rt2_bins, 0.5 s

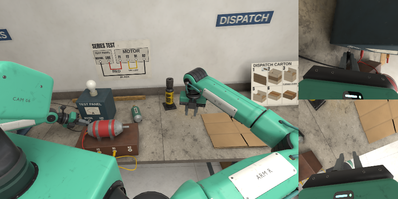R 595 -294 220, 17 1 -99, 3 -100 0, 28. L 555 329 55, 53 -51 -68, 16 -72 67, 11. Base. Camera -12 -292 720, 78 26 -57, 28 -96 -6

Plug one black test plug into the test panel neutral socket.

0 128 128 128 128 128 128 189 132 129 128 128 128 128 255 128 128 128
